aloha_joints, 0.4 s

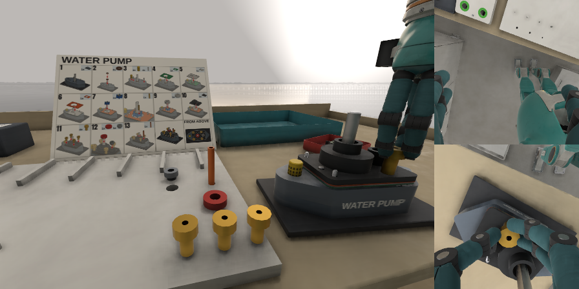R joints 46 117 -38 136 108 -73 -59, 276 -373 110, -2 0 -100, -16 99 0, 11, tips 0 -15 144, 12 8 144, -12 19 146. L joints 138 85 -83 101 -51 114 -37, 343 275 398, 0 0 -100, 0 -100 0, 126, tips 0 75 145, 12 -74 147, -12 -74 147. Torso joints 473. Base. Head -29 18. Camera 189 -45 189, 83 -45 -31, -48 -88 0
[2.406, 1.476, -1.442, 1.756, -0.889, 1.996, -0.644, 1.00, 0.000, 0.075, 0.145, 0.012, -0.074, 0.147, -0.012, -0.074, 0.147, 0.804, 2.037, -0.655, 2.368, 1.888, -1.282, -1.035, 0.09, 0.000, -0.015, 0.144, 0.012, 0.008, 0.144, -0.012, 0.019, 0.146, 0.473, 0.000, 0.000, 0.000, -0.499, 0.319]

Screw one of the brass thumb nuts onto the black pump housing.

[2.406, 1.476, -1.442, 1.756, -0.889, 1.996, -0.644, 1.00, 0.000, 0.075, 0.145, 0.012, -0.074, 0.147, -0.012, -0.074, 0.147, 0.804, 2.040, -0.657, 2.369, 1.889, -1.279, -1.038, 0.12, 0.000, -0.017, 0.145, 0.012, 0.011, 0.145, -0.012, 0.021, 0.147, 0.473, 0.000, 0.000, 0.000, -0.496, 0.317]
